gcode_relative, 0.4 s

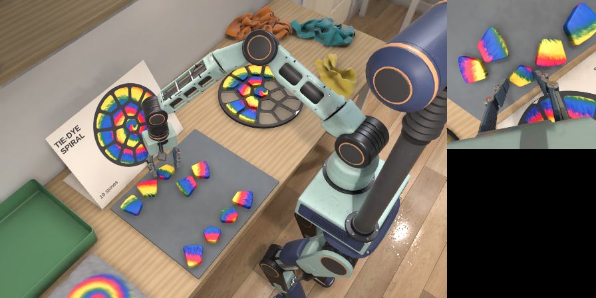R 554 239 40, 0 0 -100, 44 90 0, 69. Base. Camera -95 760 1224, 36 -47 -80, -79 -61 0

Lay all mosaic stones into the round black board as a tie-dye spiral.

G91 G1 X0.3 Y0.1 Z-2.0
